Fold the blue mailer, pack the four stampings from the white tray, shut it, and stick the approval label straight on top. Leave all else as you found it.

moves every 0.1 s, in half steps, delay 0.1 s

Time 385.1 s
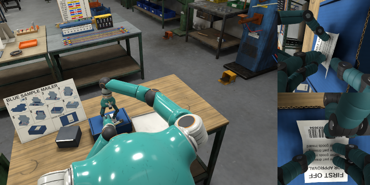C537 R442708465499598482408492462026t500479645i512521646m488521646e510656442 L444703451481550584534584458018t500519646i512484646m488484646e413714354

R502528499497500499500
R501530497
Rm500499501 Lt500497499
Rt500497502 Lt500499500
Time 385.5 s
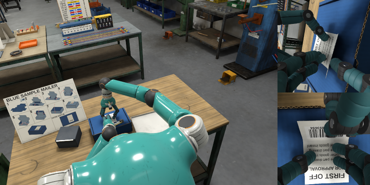C537 R442709465499598482408492462025t500479644i512521646m488522646e509656442 L444703450481550584534584458017t500518645i512484646m488484646e413714354

hold
Rt500497503
Rm500498501
Rt500496503
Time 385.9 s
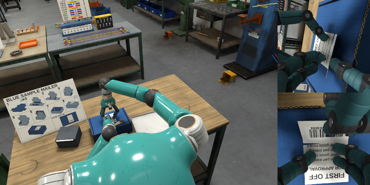C537 R442709465500598482408493462025t500479644i512521646m488522646e509656442 L444703450482551584534584457017t500518645i512484646m488484646e413714354

hold
hold
Rt500495503 L498496505
hold
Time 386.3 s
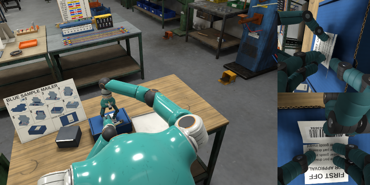C537 R442709465500598482408493462025t500479645i512521646m488522647e509656442 L444703450482550584534584457017t500518645i512484646m488484646e413714354

hold
Rm500498500 L500500500
Rt500494503 L501498497
L501498497
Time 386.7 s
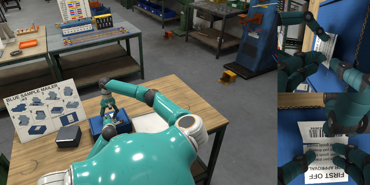C537 R442709465500598482408493462025t500479645i512521646m488521647e509656442 L444703450482550584534584457017t500518645i512484646m488484646e413714354

hold
L500500500
Rt500493503
hold
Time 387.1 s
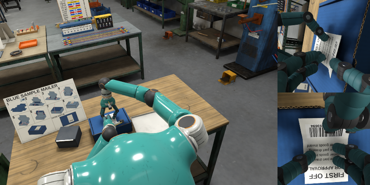C537 R442709464500598482408493462025t500479645i512521646m488521647e509655442 L444702449482550584534584458017t500518645i512484646m488484646e413714354

hold
Rm500498499
hold
Rt500492503 L499504503
Rm500501500
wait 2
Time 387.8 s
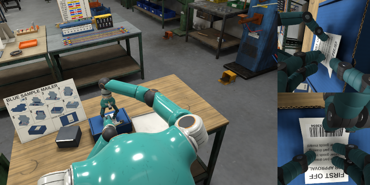C537 R442709465500598483408494462024t500479645i512521646m488520646e509655442 L444703449482550584534584458017t500518645i512484646m488484646e413714354

Rt500491503 L502502499
L502502495
L504500488
Rt500490504 L505500485
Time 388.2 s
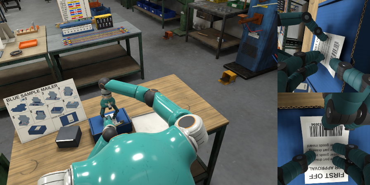C537 R442709464500598483408494462025t500479645i512521646m488521646e509655442 L445703448482550584534584458017t500518645i512484646m488484646e413714353

L503502492
hold
hold
L470494488492506497500
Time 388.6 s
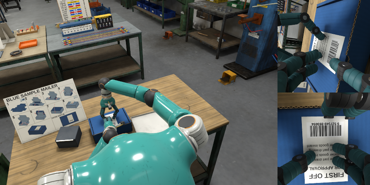C537 R442709464500598483408494462025t500479645i512521646m488521646e509655442 L446703446482550584534584458017t500518645i512484646m488484646e414715352

L442488477483512494500
L439490487476516492500e447482507
Rt500490503 L446494504471520492500
L447496514469522491500
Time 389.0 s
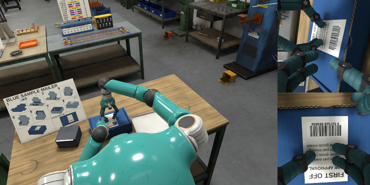C537 R442709464500598483408494462026t500478646i512521646m488521646e509655442 L436701442490560579534577446017t500518645i512484646m488484646e406713351

L450498515470520490500
L454510515476518492500
L463524514481514495500
Rt500491503 L474528510488506496500
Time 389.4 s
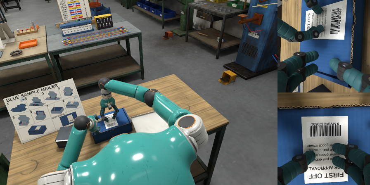C537 R442709464500598483408494462026t500478645i512521646m488521646e509655442 L426702445506575565528562426017t500518645i512484646m488484646e398707357

R504528499 L488526507
R502516499 L495522504
R503502501 L499516503
R500490504503500503500 L500512504
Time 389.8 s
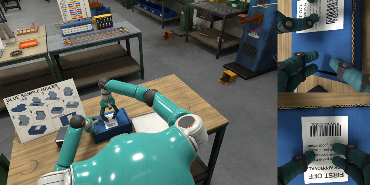C537 R442708464500598482408493462026t500478645i512521646m488521646e509655442 L423707446509579561527557423017t500518645i512484646m488484646e396707356

R495480510512500504500t500494501 L500512504
R490480519517502504500t500503498 L501510502t500502501
R485494527518502502500t500507498 Lt500503502
R486510525515500501500t500507498 Lt500504502
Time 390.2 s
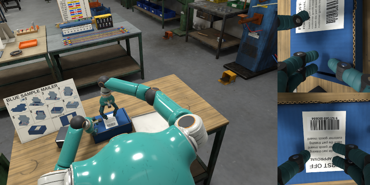C537 R441705467498599490408495462033t500471648i512521646m488521646e510654443 L423708446509578561527557423014t500515644i512484646m488484646e396707355

R489518517511500502500 Lt500505502
R495524510
R500526504 Lt500506502
R501524502
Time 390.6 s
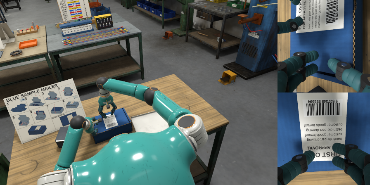C537 R438707471497600499408497462027t500477646i512521646m488521646e509654442 L422708446509578561527558423014t500515645i512484646m488484646e396707355

R500520500 Lt500507502
R500520500
Lt500508503
R500518494
